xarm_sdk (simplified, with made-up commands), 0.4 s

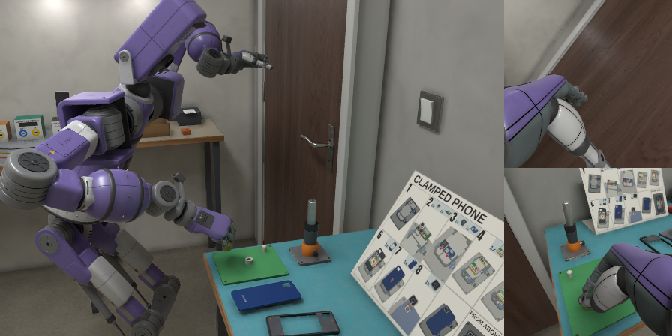R 395 -229 72, 16 59 -79, 97 -25 0, 0, tips 15 38 124, 16 56 125, 7 44 66, -10 42 58. L 442 297 447, 94 27 -22, 25 -96 -10, 96, tips 15 12 123, 21 -106 124, 4 -106 125, -13 -107 122. Base. Camera 612 -1295 664, -13 93 -35, 99 14 0
right.set_servo_cartesian([395.4, -229.1, 71.8, 179.8, -37.8, 75.4])
right.set_gripper_position(0)
right.move_thumb(15.2, 38.0, 124.2)
right.move_index(16.0, 56.2, 125.2)
right.move_middle(6.5, 43.8, 66.2)
right.move_ring(-10.1, 41.6, 57.6)
left.set_servo_cartesian([442.3, 297.1, 447.2, -154.8, -76.1, -10.0])
left.set_gripper_position(850)
left.move_thumb(15.0, 12.0, 123.1)
left.move_index(21.1, -105.6, 124.2)
left.move_middle(4.0, -106.2, 125.3)
left.move_ring(-12.6, -106.9, 121.5)
base.move(0.0, 0.0, 0.0)

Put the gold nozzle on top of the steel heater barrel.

right.set_servo_cartesian([464.5, -211.4, 134.8, 179.8, -37.7, 74.0])
right.move_thumb(15.5, 45.8, 121.9)
right.move_index(16.9, 48.7, 123.0)
right.move_middle(6.5, 43.8, 63.6)
right.move_ring(-10.1, 42.2, 56.1)
left.set_servo_cartesian([442.7, 297.2, 446.9, -154.9, -76.1, -9.9])
